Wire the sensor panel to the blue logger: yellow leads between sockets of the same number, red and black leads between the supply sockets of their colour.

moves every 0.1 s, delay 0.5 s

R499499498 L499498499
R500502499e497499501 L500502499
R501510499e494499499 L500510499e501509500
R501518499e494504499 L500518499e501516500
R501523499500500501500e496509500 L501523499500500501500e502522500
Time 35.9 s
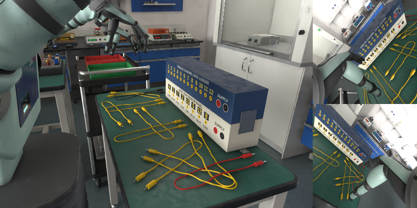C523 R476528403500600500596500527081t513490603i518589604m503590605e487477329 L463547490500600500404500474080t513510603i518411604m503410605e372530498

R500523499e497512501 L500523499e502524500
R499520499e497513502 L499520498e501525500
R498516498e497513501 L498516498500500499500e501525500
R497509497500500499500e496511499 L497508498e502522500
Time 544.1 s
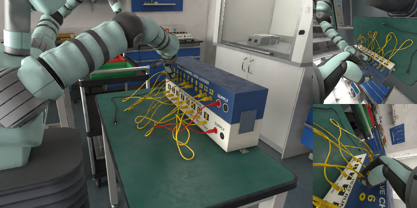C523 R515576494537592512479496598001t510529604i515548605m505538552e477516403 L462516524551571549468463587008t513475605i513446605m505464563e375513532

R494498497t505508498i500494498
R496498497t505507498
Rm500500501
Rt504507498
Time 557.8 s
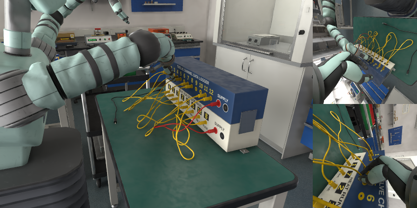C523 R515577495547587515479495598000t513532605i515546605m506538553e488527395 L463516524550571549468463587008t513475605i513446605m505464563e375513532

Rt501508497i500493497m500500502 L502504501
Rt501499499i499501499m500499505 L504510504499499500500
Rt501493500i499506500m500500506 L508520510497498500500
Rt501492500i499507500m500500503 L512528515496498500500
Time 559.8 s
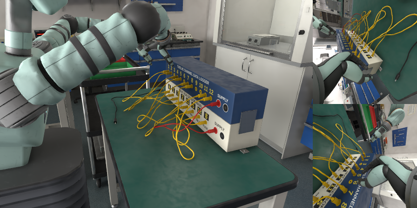C523 R511554480549587508477505597009t513524604i513554605m506537562e487510383 L488574552545582535455487588008t513475605i513446605m505464563e390521536

R499466461492498499500 L507525507497498499500
R499466461492498499500 L504516503498499499500
R499467461492498499500 L502506500
R499467461492498499500e487484483
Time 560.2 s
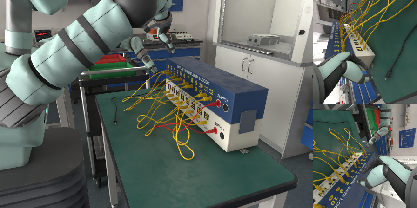C523 R511539464550586499474516595009t513524604i513554605m506537562e485501372 L495593561544585530451494587008t513475605i513446605m505464563e402531537

R499467460493498498500
R499467461493499498500
R500470464493499499500
R501473469493499499500
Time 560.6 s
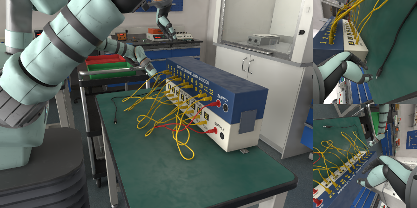C523 R510525447552585491472527592009t513524604i513554605m506537562e481493361 L498603564544586527449499586008t513475605i513446605m505464563e410541536

R500480476495499499500
R499486484497499499500
R500493491
hold
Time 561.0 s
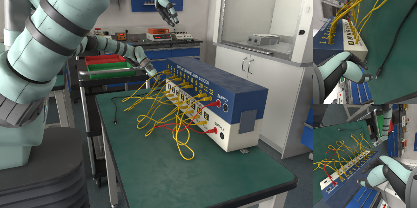C523 R510511430555582484470537588009t513524604i513554605m506537562e475487352 L498603564544585527449499586008t513475605i513446605m505464563e411541536

hold
hold
L499499498502500501500
L499500498505499503500
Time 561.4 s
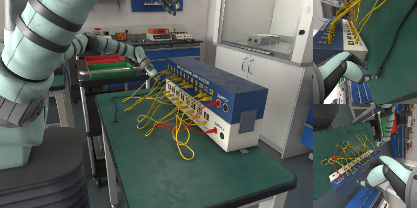C523 R510504422556581480469543585009t513524604i513554605m506537562e471484348 L498603564544585527449499586008t513475605i513446605m505464563e411541536

L500502498508499504500
L501504497510499505500
L501506496509499505500
L500508496506499505500
L500508497
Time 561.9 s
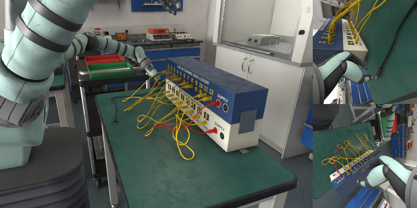C523 R510504421556580480469543585009t513524604i513554605m506537562e471483348 L498604564544585528449497586008t513475605i513446605m505464563e411541536

L500506498502500501500
L499503498501500500500
L499499498
hold
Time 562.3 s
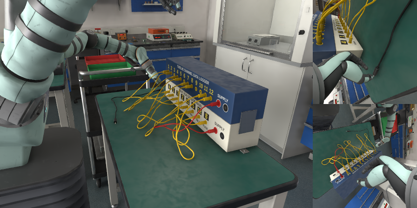C523 R510504421556580480469543585009t513524604i513554605m506537562e471483348 L498606564537584540448483584008t513475605i513446605m505464563e412538535

R499498498
L499498498
L498499498500498500500
L497500497500495500500
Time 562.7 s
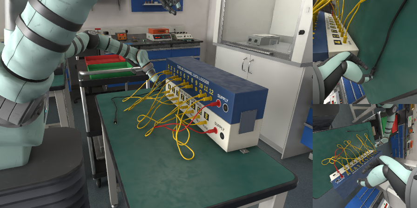C523 R510504421556580480469543585009t513524604i513554605m506537562e471483348 L498610563535583543449479583008t513475605i513446605m505464563e413539535

L496501496500493500500
L495503496500491500500
L496504496500493500500
L497504497500496500500
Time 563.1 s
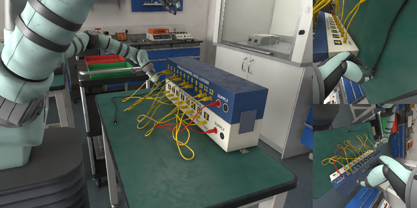C523 R510504421556580480469543585009t513524604i513554605m506537562e471483348 L498610563535583543448479583008t513475605i513446605m505464563e413539535

L497503499
L498501499
L499501499
R499499499
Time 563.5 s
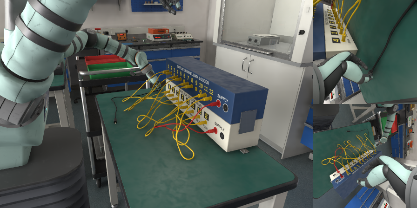C523 R510504421556580480469543585009t513524604i513554605m506537562e471483348 L497612562530584546439479577008t513475605i513446605m505464563e411537535

hold
hold
Lt500494500i500503501
hold
Lt500494500i501504500
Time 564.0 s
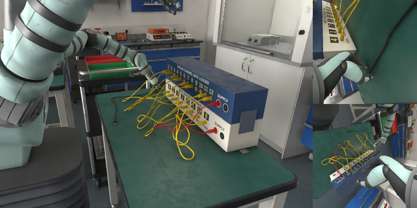C523 R510504421556580480469543585009t513524604i513554605m506537562e471483348 L496613562529583547437479575008t513475605i513446605m505464563e411537535

Lt500495500i501507500
Lt500495500i501507500
Lt500495500i501507500
Lt500497499i501505498
Lt501493497i502509496m500500498
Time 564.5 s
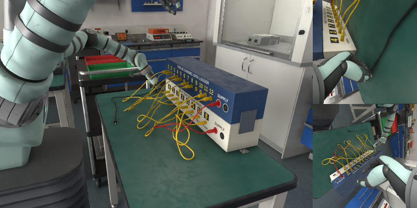C523 R510504421556580480469543585009t513524604i513554605m506537562e471483349 L496613562529583547437480575002t513471605i513448606m505464563e411537535

hold
Lt501489497i502509497m500500497
Li501508497
Lm500500498
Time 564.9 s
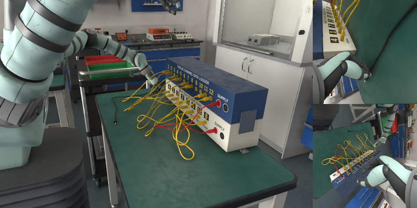C523 R510504421556580480469543585009t513524604i513554605m506537562e471483349 L496613562529583547437480575000t513467605i513452607m505464563e411537535

hold
Lt501487496i501508497
Lt501491498i501504499
Lt500499498i499495500m500500502
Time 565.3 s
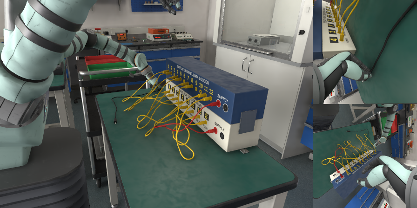C523 R510504421556580480469543585009t513524604i513554605m506537562e471483349 L496613562529584547437479575000t513469605i515457605m505464560e411537535

Lt500505499i498488501m500500504
Lt500506499i498488500
Lt501506499i499486499
Lt501503500i499487497
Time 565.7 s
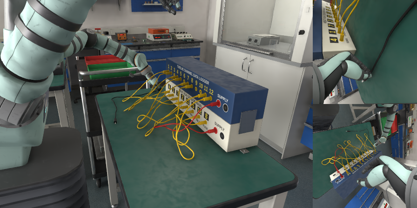C523 R510504421556580480469543585009t513524604i513554605m506537562e471483349 L496613562529584547437479575000t512469606i514458605m505464559e411537535

Li499489498
Li499491499
Li499493501
hold
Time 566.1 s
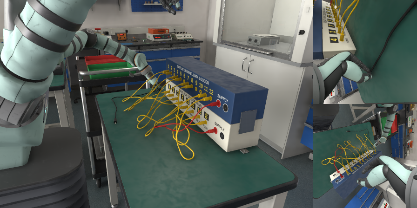C523 R510504421556580480469543585009t513524604i513554605m506537562e471483349 L496613562529583547437479575003t512474605i513453606m505464562e411537535

Lt500499500i500496503
hold
Li500498503
hold
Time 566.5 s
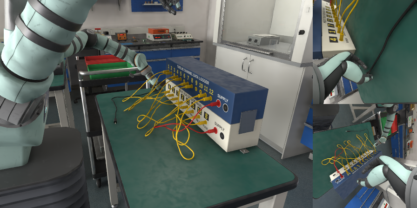C523 R510504421556580480469543585009t513524604i513554605m506537562e471483349 L496613562529584547437479575010t513476605i513444602m505464563e411537535

Li499498502
L501500501501497500500
L502499503501494500500
L503499504500495500500i500498501
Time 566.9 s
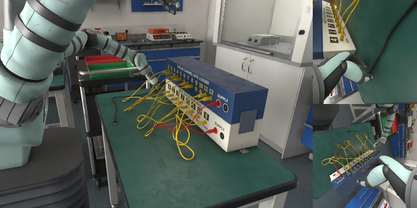C523 R510504421556580480469543585009t513524604i513554605m506537562e471483349 L496613562529583547437479575009t513475605i513444604m505464562e411537535

L504500504500497500500
L503500503i500500501
Li500499500
Li500500499
hold
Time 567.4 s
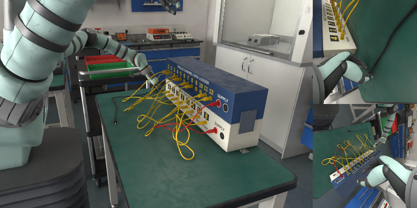C523 R510504421556580480469543585009t513524604i513554605m506537562e471483349 L496613563527583548434479572009t513475605i512444606m505464562e412536535

Lt500499500i501503500
Lt500495500i501506500
hold
Lt500495500i501507500
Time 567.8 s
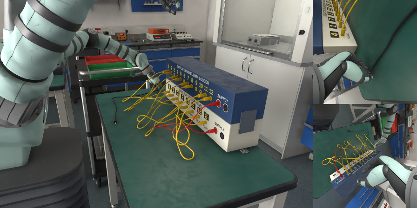C523 R510504421556580480469543585009t513524604i513554605m506537562e471483349 L498613564526583549432480570008t513475605i512445606m505464562e413537535

Li500504500
Lt500495498i501506498m500500499
Lt501489496i502512495m500500497
Lt501483493i503517492
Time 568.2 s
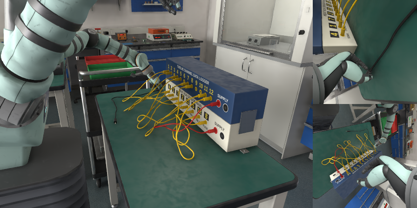C523 R510504421556580480469543585009t513524604i513554605m506537562e471483348 L498613564526583549432480570006t513474605i513446606m505464563e413537535

Lt502484494m500500497
Lt502484494i503516494m500500497
hold
Lm500500497
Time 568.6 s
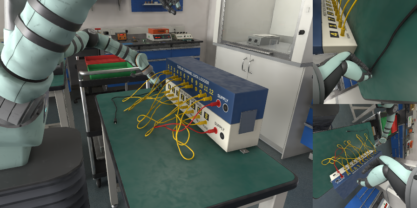C523 R510504421556580480469543585009t513524604i513554605m506537562e471483348 L498613564526583549432480570002t513471605i513450606m505464562e413537535

hold
hold
L499497499m500500498
L499493499
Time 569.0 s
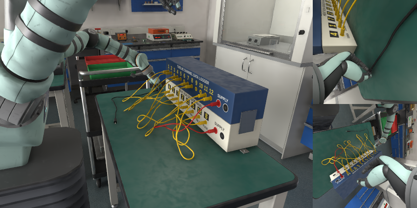C523 R510504421556580480469543585009t513524604i513554605m506537562e471483348 L498613564526583549432479570000t513470604i513452605m506463559e413537535

L499486499t502488496i501512495m500500498
L498478498t502493498i500507497m500499498
L495474497500503500500t502494498e497486499
L492472496500506500500i501506498
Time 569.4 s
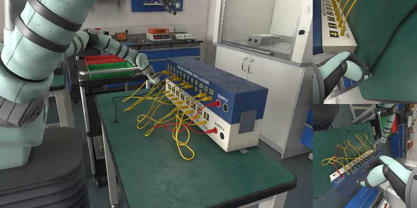C523 R510504421556580480469543585009t513524604i513554605m506537562e471483348 L498613564526583549432479570000t513470604i514451606m506463556e413537535

L488473494499510499500t501493498
L483474492498515499500t501492498i501507498
L479475490498517499500t501490497i502509497
L478474488498517499500t501489496i502511496
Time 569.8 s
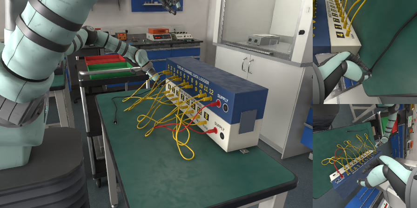C523 R510504421556580480469543585009t513524604i513554605m506537562e471483348 L497606564526583549433479571000t513470604i513452605m506463553e412534535

L477472484498515499500t501488496i502513495
L475469479498513500500t500490496i502511496
L474466476499511500500t500490496i502510496
L473465475499510500500t498503502i499498502m500501510
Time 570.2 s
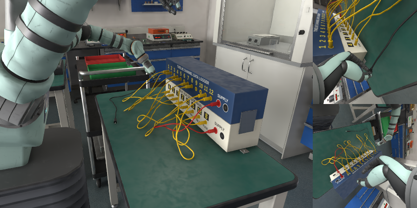C523 R510504421556580480469543585009t513524604i513554605m506537562e471484349 L492596562535584542446481582000t514469604i513451605m506462553e404528536

L474466473498510500500t499501502i499500502
L476467471498510500500t499499501i499502500
L478469467498510500500i500503499
L483474467498509500500t500492498i501509497m500500499
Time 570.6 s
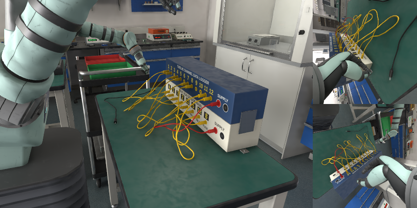C523 R510504421556580480469543585009t513524604i513554605m506537562e471484348 L481583554544584532465484592000t514465603i515457604m506462553e392524537

L491484480t501494499i501504499m500500497
L497494493t500495499i500502499
hold
hold
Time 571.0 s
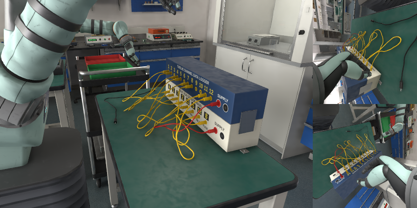C523 R510504421556580480469543585009t513524604i513554605m506537562e471484349 L470569542549584523478486597000t513467605i514457605m506463562e378522536

Lt500497499i500499500m500500501
Lm500500502
hold
hold
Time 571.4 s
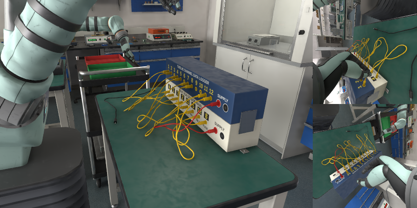C523 R510504421556580480469543585009t513524604i513554605m506537562e471484349 L467564536550584519484487598000t512467605i514458605m506463560e373522535

hold
hold
hold
hold
hold
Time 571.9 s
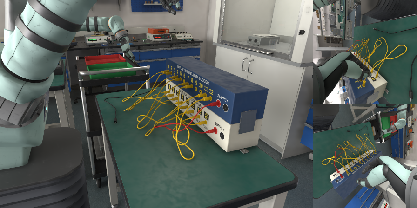C523 R510504421556580480469543585009t513524604i513554605m506537562e471484349 L467564536550584519484487598000t512467605i514458605m506463562e373522535

hold
hold
hold
hold
hold
hold
hold
hold
hold
hold
Lt501496498i501501499
hold
Lt500497499i501500500
Lt500496499
Lm500500499
hold
hold
hold
Li499501499
Li500501499
Li500500499
Lt500497499i500499500
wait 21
Lt500496498
hold
Li500500499m500500499
Lt501495498i501501499m500500498
Lt501496498i501500499
Lt500501500i500495501m499500500
Lt500508500i499488501m500500502
Lt500511500i498484501m500500503
Li498488500
Lt500505500
Lt500501500i499499499m500500501
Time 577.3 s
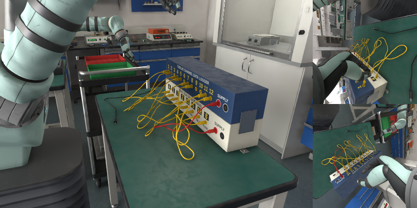C523 R510504421556580480469543585009t513524604i513554605m506537562e471484349 L467564536550584519484487598000t512467604i516459605m506463559e373522535

hold
Li499500500
Lt501499500
hold
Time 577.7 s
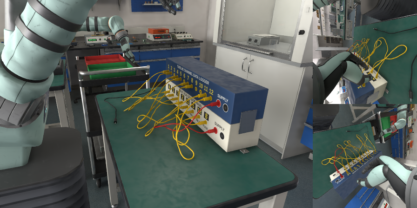C523 R510504421556580480469543585009t513524604i513554605m506537562e471484349 L467564536550584519484487598010t512477604i514444606m505463562e373522535

hold
L500499500500499500500t500499501
L503504503500497500500
L506512507499495499500
L511522513499491499500
L516530519498487499500
L519535523497485499500
L520538524497484499500
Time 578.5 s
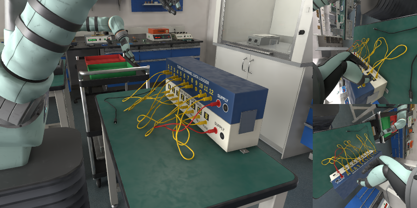C523 R510504421556580480469543585009t513524604i513554605m506537562e471484349 L467564536550584519484487598010t513477604i512444606m505463562e373522535

L520539525498483498500
L520538525498484498500
L518535522498485498500
L516530519499487498500
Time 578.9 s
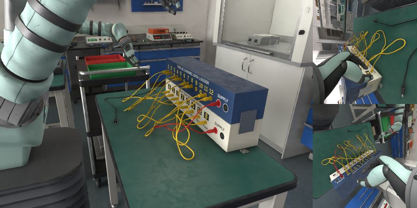C523 R510504421556580480469543585009t513524604i513554605m506537562e471484349 L472574542548585523471490595010t513476605i512444606m505463562e378523536

L511521513499490499500
L506512508499493499500
L503503503
L500499499
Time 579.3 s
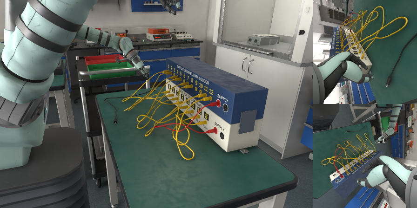C523 R510504421556580480469543585009t513524604i513554605m506537562e471484349 L482592554543585530449495586010t513476605i512444606m505463562e389527538

hold
hold
hold
hold
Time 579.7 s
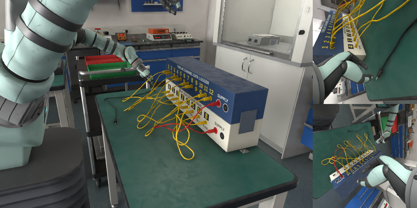C523 R510504421556580480469543585009t513524604i513554605m506537562e471484348 L487603561539586534436498577010t513476605i512444606m505463562e396533538

hold
L500497498
hold
L500498499
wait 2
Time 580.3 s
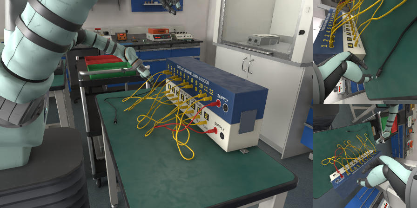C523 R510504421556580480469543585009t513524604i513554605m506537562e471484348 L487603561539585535436498577010t513476605i512444606m505463562e396533538

L499501499
L499505499
L500511499501500500500
L499517500
L499517500
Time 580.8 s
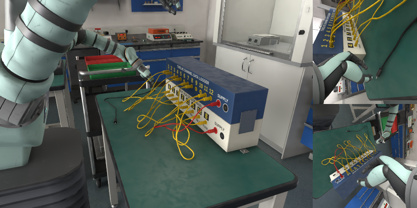C523 R510504421556580480469543585009t513524604i513554605m506537562e471484348 L488603561539585534436498577010t513476605i512444606m505463562e397533538

L500514499
L499510499
L499505499
hold
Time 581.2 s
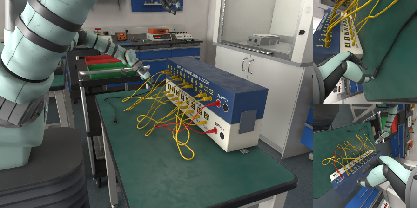C523 R510504421556580480469543585009t513524604i513554605m506537562e471484348 L488607561539585535436498577010t513476605i512444606m505463562e397535539

Li500501500
hold
L499501499
Li501501500
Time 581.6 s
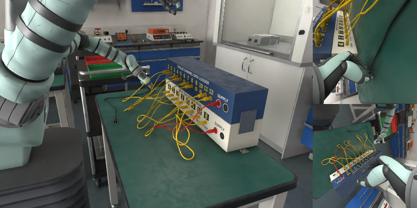C523 R510504421556580480469543585009t513524604i513554605m506537562e471484348 L488613561539585535436498577010t513476605i512444606m505463562e399539539

Lt500498500i501503500
Lt500494500i501506500
Lt500494500
L499501499t500494500i501507500
Lt500494499i501508499
Lt500497499
Lt501494498i502510497m500500499
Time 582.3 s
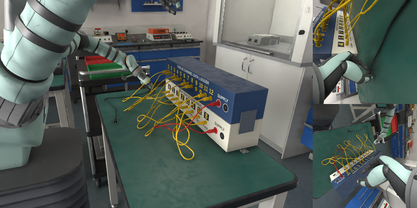C523 R510504421556580480469543585009t513524604i513554605m506537562e471484349 L488613561539585535436498577009t513476605i512444606m505463562e399539539

Lt501488496i503516494m500500497
Lt502483493i504521491
Li504520492m500500497
Lm500500497
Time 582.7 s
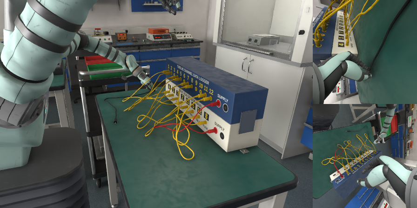C523 R510504421556580480469543585009t513524604i513554605m506537562e471484349 L488613561540585535436498577002t513470605i512447607m505463562e399539539

hold
Lt505484494m500500497
Lt509484494
Lt511485494i494515493m500500497
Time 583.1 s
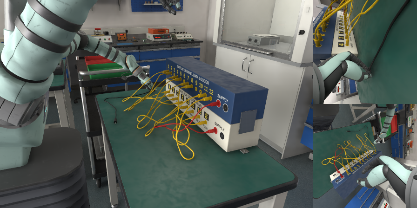C523 R510504421556580480469543585009t513524604i513554605m506537562e471484349 L488613561540585535436498577000t513469605i513449606m505463560e399539539

L497504501t512484494
L497500501t513484494m500500498e504497499
L498495501
L499486500
